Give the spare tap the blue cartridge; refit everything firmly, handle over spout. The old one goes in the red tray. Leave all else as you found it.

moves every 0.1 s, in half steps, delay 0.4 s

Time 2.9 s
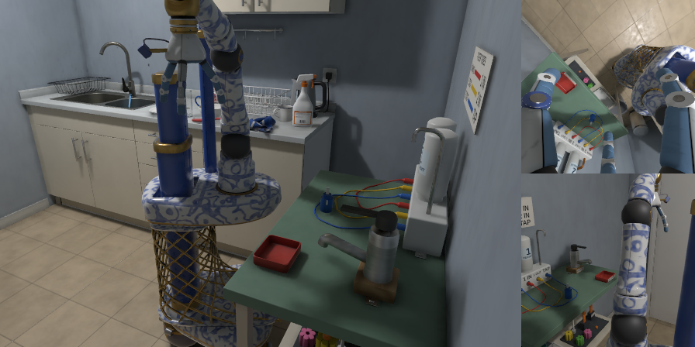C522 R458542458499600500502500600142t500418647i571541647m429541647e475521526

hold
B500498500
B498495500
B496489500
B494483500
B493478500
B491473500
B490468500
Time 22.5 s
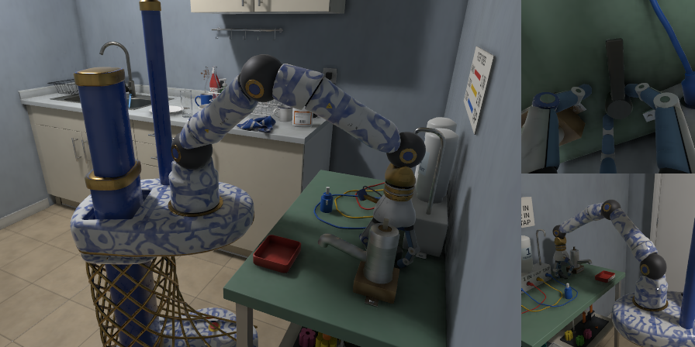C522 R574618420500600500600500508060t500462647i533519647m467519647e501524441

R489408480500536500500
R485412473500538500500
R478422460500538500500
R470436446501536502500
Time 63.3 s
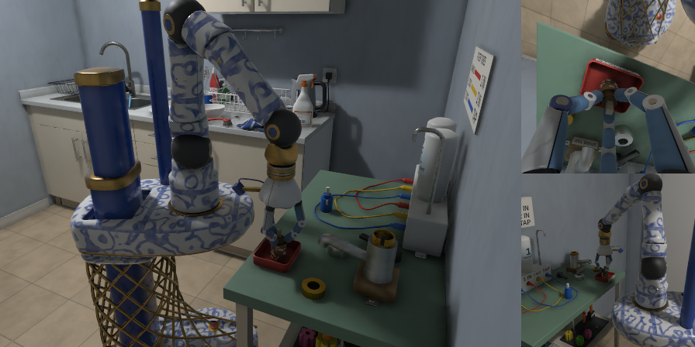C522 R511610420500600500557500582025t500481645i518510645m483512646e460498460

hold
hold
hold
R500474500
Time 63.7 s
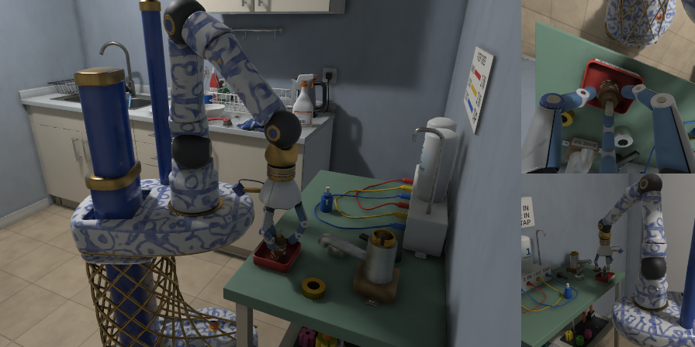C522 R511610420500600500557500582042t500472647i525515647m475515646e460498460

R503448505
R516436525500498500500
R530440548
R543460568502496501500
R550484581
R552500586500498500500
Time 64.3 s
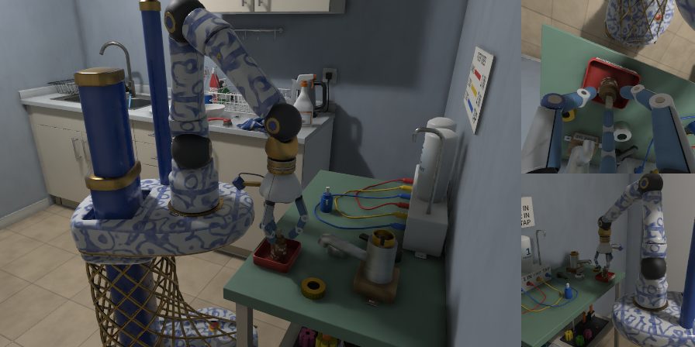C522 R512603421500600500557500582041t500472647i525514647m475515646e460496468

R552506588500498500500
R552508588
R552508586502496499500
R554508586
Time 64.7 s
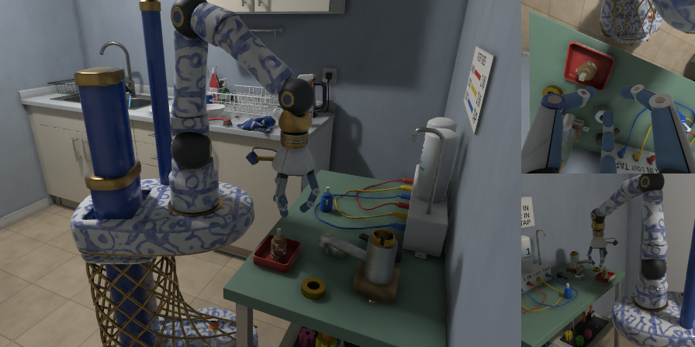C522 R521596436500600500555500583041t500472647i525514647m475515646e461495476

R554508586
R555506584500498500500e538514455
R552506581500496500500
R543506568
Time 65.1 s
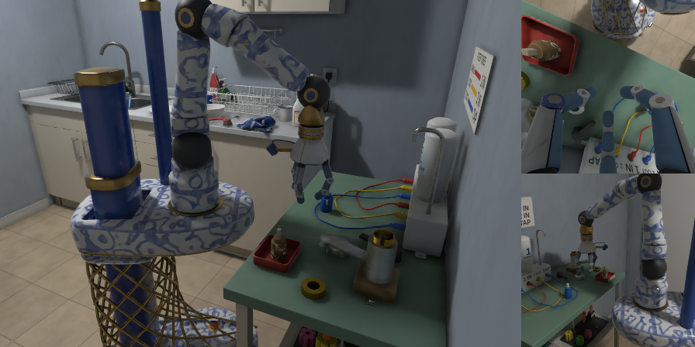C522 R533598455500600500553500585041t500472647i525514647m475515646e465496473

R531504552501498498500
R517502528
R506500508
R500500500502500499500
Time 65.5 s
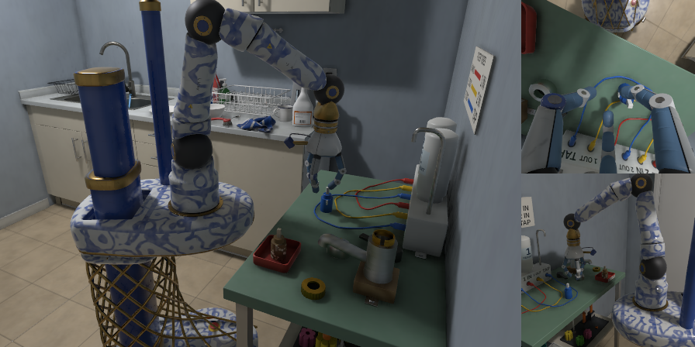C522 R545599472499600499552501586041t500472647i525514647m475515646e474500465

hold
hold
R509518505
R518538511t500503500i498499500m502499500
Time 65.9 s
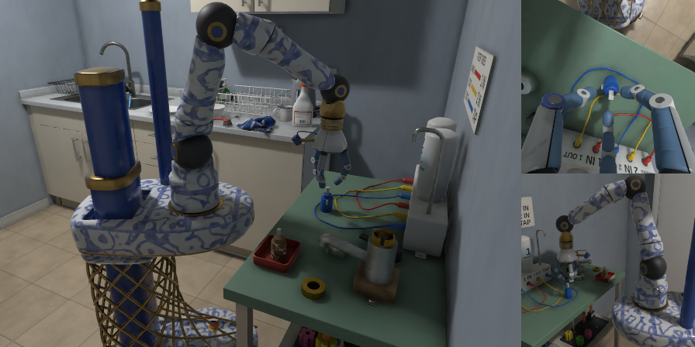C522 R548600477500600499551501586041t500472647i525514647m475515646e476500464

R516552509t500505500i496498500m504497500
R505552504t500505500i496498500
R500534500t500505500i496498500m504497500
Rt500505500i496498500m504498500
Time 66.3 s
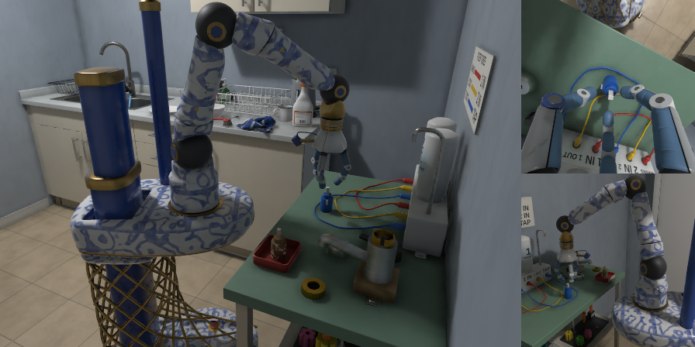C522 R549602478500600500551500586041t500472647i525514647m475515646e480502462

Rt500505500i496498500m504498500
Rt500505500i496497500m504498500
Rt500505500i496497500m504498500
Rt500501500i495497500m504498500
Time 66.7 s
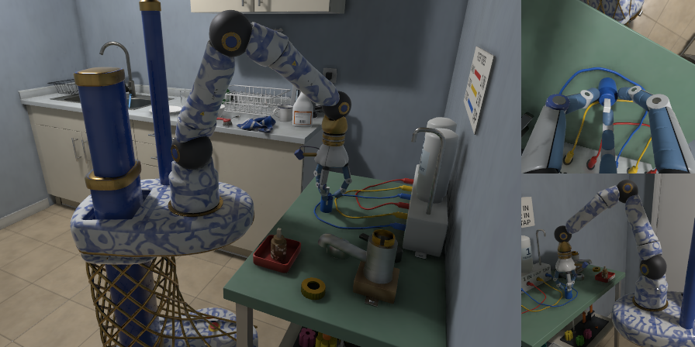C522 R550611479500600500551500586030t500478647i521512647m480512646e484504460

Ri499499500m504497500
R500502500t500506497i494496497m505497497
Rt500515493i484491491m515492491
Rt500522488i475486484m523487484
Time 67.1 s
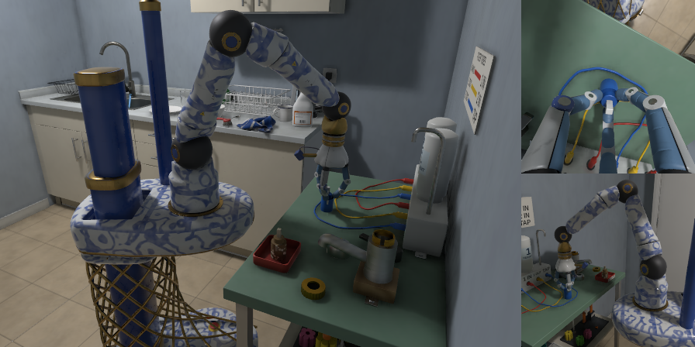C522 R550611479500600500551500586022t500482647i517510647m484509647e484504460

R500498500t500524487i472484481m526485482
R500484500
R499466496500502500500
R501440484500504500500
R506422466500506500500
R508424444500506500500
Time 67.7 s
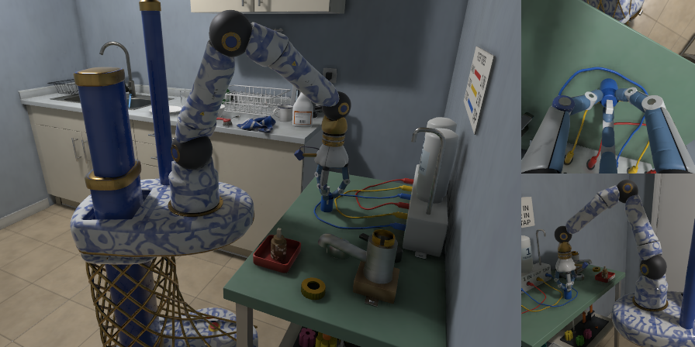C522 R550611479500600500551500586021t500483647i518510647m485510647e484504460

R511434426500506500500e478496490
R513448410499508502500
R515460404499508502500
R515468402500508500500
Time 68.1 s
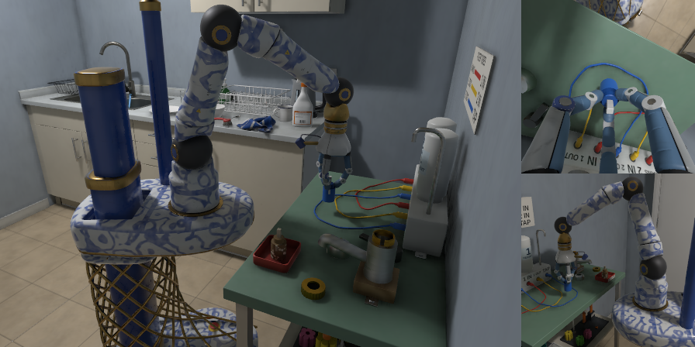C522 R551597474500600500554500584021t500483647i518510647m485510647e476501463

R514470400500508500500
R515472398498508499500
R516472401498506499500
R516472401498506499500
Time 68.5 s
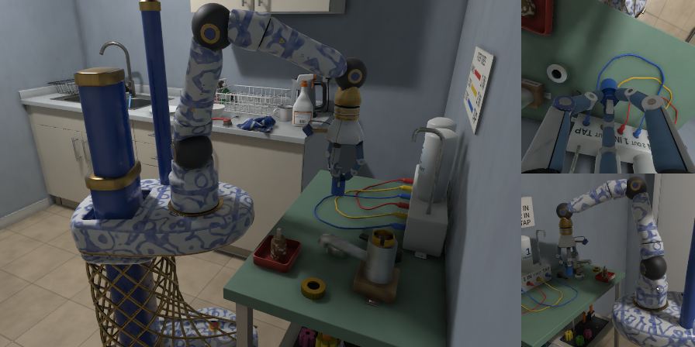C522 R553587455500600500558500581021t500483647i518510647m485510647e475502458

R515472398500508500500
R515474398500508500500e521532450
R514474400498506499500e524536451
R514474400498506499500
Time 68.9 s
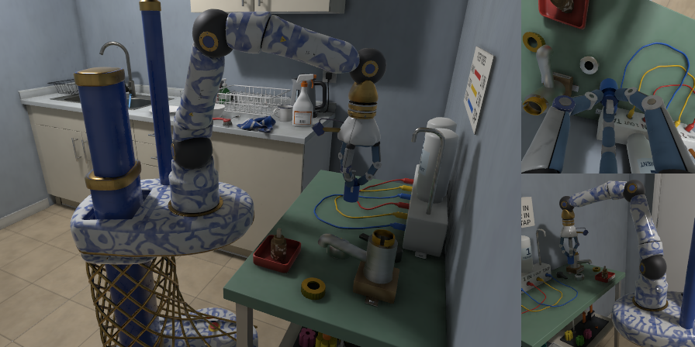C522 R556581433500600500562500578021t500483647i518510647m485510647e478506449

R515476404498508499500
R514490423498508499500
R510504445498506499500
R504506472498504499500
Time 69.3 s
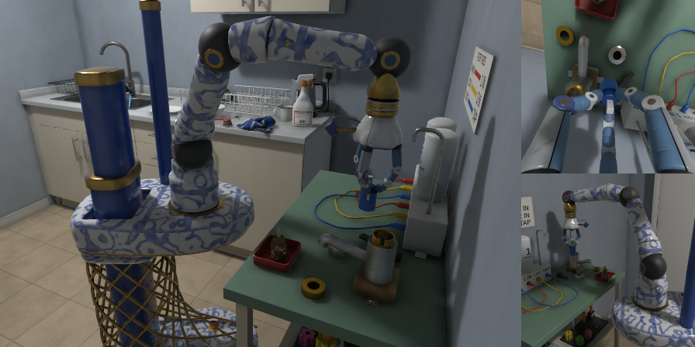C522 R558575411500600501566500575021t500483647i518510647m485510647e483514439

hold
hold
hold
hold
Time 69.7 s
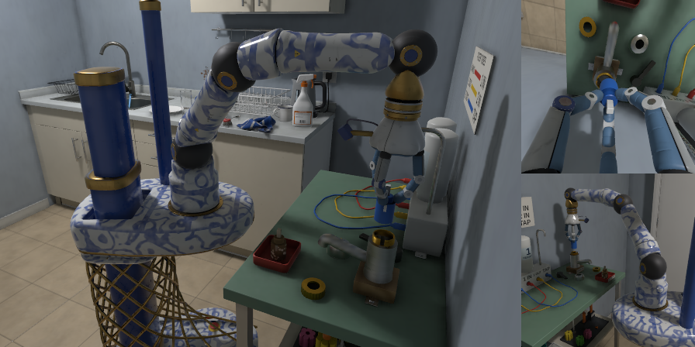C522 R560574396500600500570500571021t500483647i518510647m485510647e489521434

hold
R500514500501502496500
R500526500501504496500
R499528498501504496500
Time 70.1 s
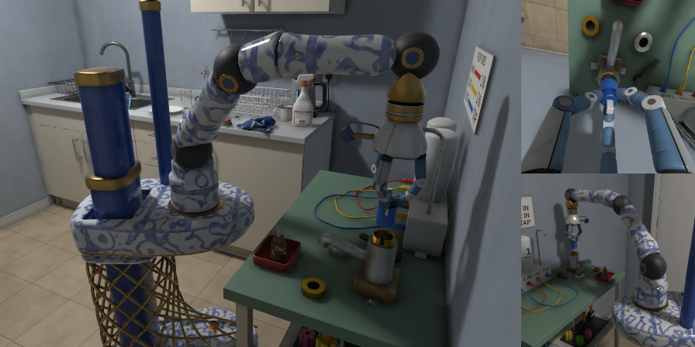C522 R560574396500600500571500571021t500483647i518510647m485510647e489520434

R500526500
R500522500
R498520499
R500512500
